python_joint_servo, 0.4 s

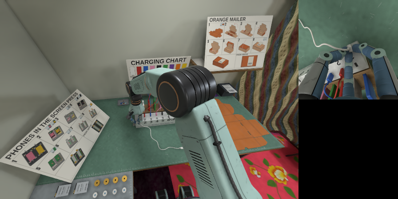R joints -24 35 85 1 61 -7, 451 229 102, -19 0 -98, 85 51 -16, 4, tips 0 -5 147, 15 9 147, -6 5 147. Torso joints 244. Base. Camera 55 201 695, 70 -8 -71, -12 -99 0
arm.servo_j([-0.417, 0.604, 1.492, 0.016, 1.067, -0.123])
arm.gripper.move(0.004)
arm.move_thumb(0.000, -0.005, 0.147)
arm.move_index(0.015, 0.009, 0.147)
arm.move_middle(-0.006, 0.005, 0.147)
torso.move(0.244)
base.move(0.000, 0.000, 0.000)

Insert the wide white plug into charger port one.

arm.servo_j([-0.442, 0.531, 1.614, -0.068, 0.881, -0.050])
arm.gripper.move(0.000)
arm.move_thumb(0.000, 0.001, 0.144)
arm.move_index(0.009, 0.005, 0.144)
arm.move_middle(0.001, 0.000, 0.143)
